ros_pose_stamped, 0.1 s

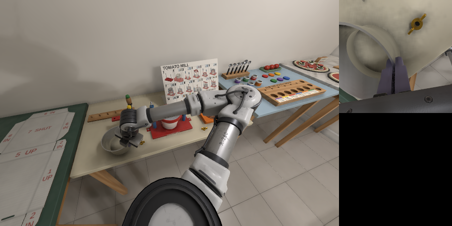R 525 221 57, 11 30 -95, -31 -90 -32, 2. Camera 251 4 567, 70 4 -71, 5 -100 0
pose: {position: {x: 0.5253, y: 0.2209, z: 0.0566}, orientation: {x: -0.973, y: 0.162, z: -0.029, w: 0.160}}
gripper: {position: 0.0018}

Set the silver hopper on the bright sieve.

pose: {position: {x: 0.5256, y: 0.2159, z: 0.0701}, orientation: {x: -0.973, y: 0.163, z: -0.029, w: 0.160}}
gripper: {position: 0.0000}
